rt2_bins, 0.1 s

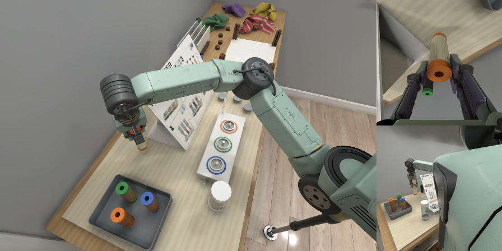R 700 365 174, 31 -2 -95, 10 100 1, 36. Base. Camera 299 396 685, 50 -31 -81, -55 -84 -2

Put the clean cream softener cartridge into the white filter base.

0 114 116 132 128 128 128 197 128 128 128
